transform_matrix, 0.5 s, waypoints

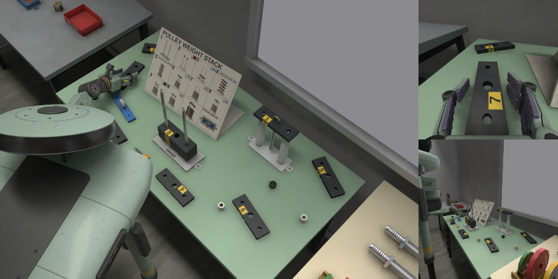R 877 347 27, 89 -15 -42, -16 -99 1, 75. Base. Camera -219 -502 1418, 53 22 -82, 37 -93 -1
matrix: 0.421 -0.159 0.893 0.877 -0.055 -0.987 -0.150 0.347 0.905 0.014 -0.425 0.027; gripper: 0.075
base: 0.000 0.000 0.000

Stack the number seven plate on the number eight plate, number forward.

matrix: 0.424 -0.155 0.892 0.877 -0.057 -0.988 -0.145 0.348 0.904 0.011 -0.428 0.027; gripper: 0.035
base: 0.000 0.001 0.001
